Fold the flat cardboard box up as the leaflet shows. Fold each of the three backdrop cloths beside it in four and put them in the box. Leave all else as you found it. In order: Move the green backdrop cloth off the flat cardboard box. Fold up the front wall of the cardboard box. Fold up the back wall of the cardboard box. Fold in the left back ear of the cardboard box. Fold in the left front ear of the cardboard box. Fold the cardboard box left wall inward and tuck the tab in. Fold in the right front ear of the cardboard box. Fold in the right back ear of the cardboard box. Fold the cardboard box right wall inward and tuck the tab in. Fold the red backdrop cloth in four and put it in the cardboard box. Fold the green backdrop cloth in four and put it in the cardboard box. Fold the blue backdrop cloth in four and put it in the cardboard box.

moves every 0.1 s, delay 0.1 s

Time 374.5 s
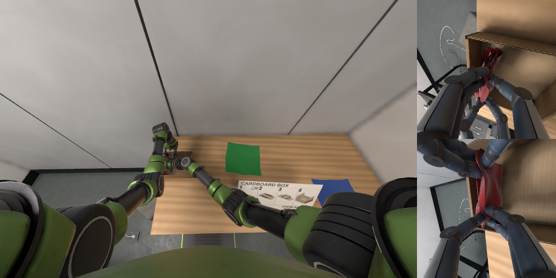C556 R433719338455587521589545503000t500491645i512503648m488503646e530648268 L432718360471593476595530503000t500509645i512495646m488496648e440643288

R518511499501498491500 L516511500501498494500
R517512499501498490500 L516511499501498494500
R517511498501498488500 L516512499501498493500
R517512498500498488500 L516512499501498493500
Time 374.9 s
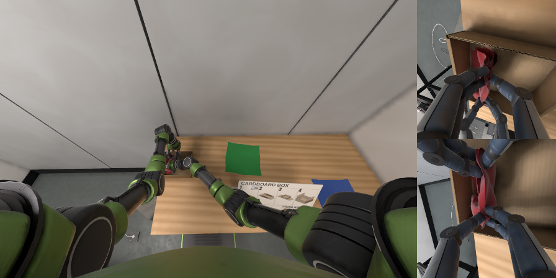C556 R439723338464591521593536505000t500491645i512503648m488503646e531649268 L437722360477594476597524505000t500509645i512495646m488496648e440642289

R517512499501498487500 L515512499501498492500
R516512499501498487500 L515512500501498492500
R516512499501498487500 L515513500501498492500
R516512499501498486500 L514513500501498492500
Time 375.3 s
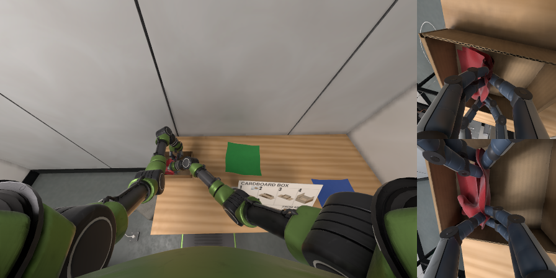C556 R444727338476595521597523507000t500491645i512503648m488503646e530648268 L442727360486596476598516507000t500509645i512495646m488496648e440641290

R516513498501498485500 L514513499501498492500
R515513498501498484500 L514513499501498492500
R514513498501498484500 L514513499501498492500
R512511499502498486500 L512511499501498493500
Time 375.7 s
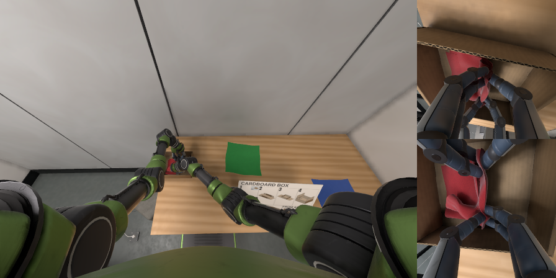C556 R449732338491597521599507509000t500491645i512503648m488503646e527647270 L447731360495597477599507509000t500509645i512495646m488496648e440640293

R510509499502498489500 L510508500501498494500
R507505499501499493500
L504502499501499498500
hold
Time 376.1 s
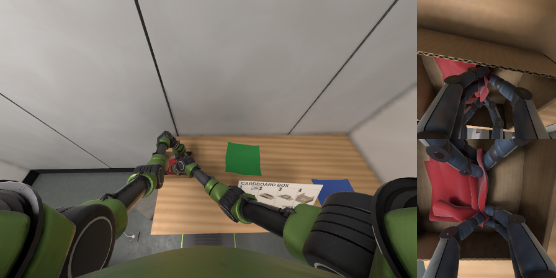C556 R452735338502597523599495511000t500491645i512503648m488503646e525646271 L450734360501597477599501511000t500509645i512495646m488496648e439639294

hold
R501500498
hold
Rt500519490i500483491m500486493 Lt500481489i500513493m500518490
Rt500509495i500494495m500496497 Lt500491495i500504497m500507495
Rt500498500i500508499m500507500 Lt500502499i500493500m500494498
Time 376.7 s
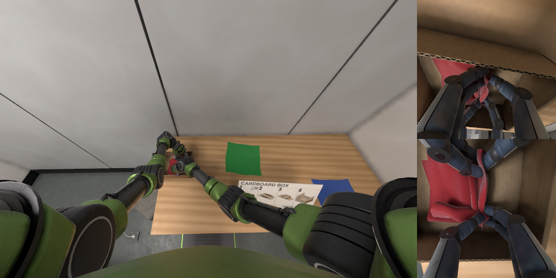C556 R453735338503597523599495511000t500491645i512503648m488504646e525646271 L450734360502597478599501511000t500509645i512495645m488495648e439639294

Rt500493501i500512499m500511501 Lt500507501i500490501m500490499
Rt500492502i500512500m500511501 Lt500508501i500490501m500489499
Ri500508500 Li500493501m500492500
Rt500498500i500503500m500503500 Lt500502500i500497500m500497500
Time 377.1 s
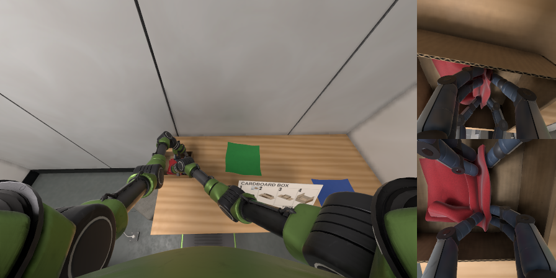C556 R453735338503597522599494511014t500484646i512515647m488515647e525646271 L450734360502597478599501511014t500516645i512485646m488485646e439639294

hold
R502499499501500498500i500499500 L502499498500500498500
R504499499501500493500 L504498499500500496500t500496499i500503500m500502500
R506499499501500489500 L506498499501500494500t500493498i500505499m500504499
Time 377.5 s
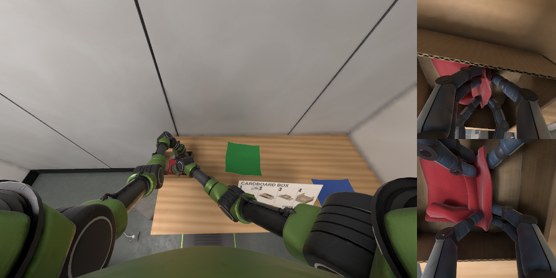C556 R453735338505597523599492511015t500484645i512515647m488516647e525645271 L450734360504597478599499511014t500516645i512485646m488485646e439639294

R507498499501500487500 L508497499501500492500
R508498499502500487500 L509498499501500491500m500503499
R508497499502500486500 L509498499501500491500t500499500i500501500
R509498499502500486500 L509497499501500492500t500501501m500500501
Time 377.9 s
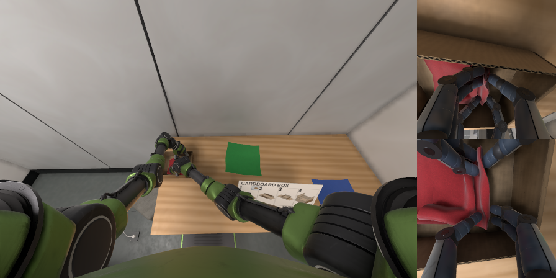C556 R456735338519595524597478511014t500484645i512515647m488516647e521643272 L453734360513597479599490511005t500510643i512489645m488488645e438638296

R509498499502500486500 L509497498501500492500t500502501i500499501
R506496499501500490500 L507495499501500494500t500502501
R503492499500500495500 L504492499
R500486499500501502500 L501487499500501501500
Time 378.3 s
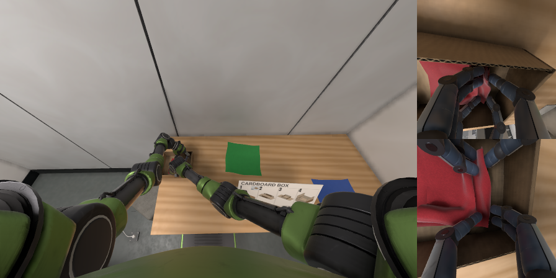C556 R458734338531592526593466511014t500484645i512515647m488516647e517641274 L455733360519596480598482511007t500512645i512488646m488488646e438637296

R498480498500502507500 L498481499500502505500
R496476497499502510500 L496476499499502507500
R494474497498503512500 L495473500500502508500m500499500
R492473497498503512500 L493473501500503508500t500504501i500497500m500497500
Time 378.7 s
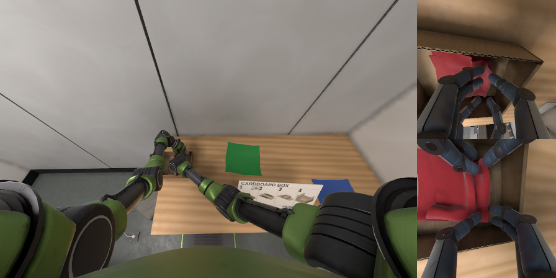C556 R456727338523594524596475509014t500484645i512515647m488516647e522645270 L454726360513597479599488509007t500512645i512488646m488488646e439641291

R490474497497504512500 L492474501501504507500
R491477497497504511500 L493476502502503506500
R492480498497503510500 L494480501502503505500
R495486498498502507500 L496486500
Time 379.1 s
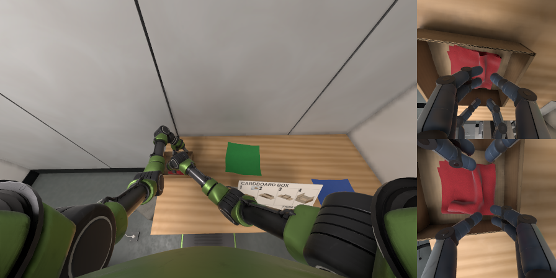C556 R453720337511597520599487505014t500484645i512515647m488516647e526647268 L451719361506598480600495505014t500516646i512485646m488485646e440643287

R497492498
hold
hold
hold
hold
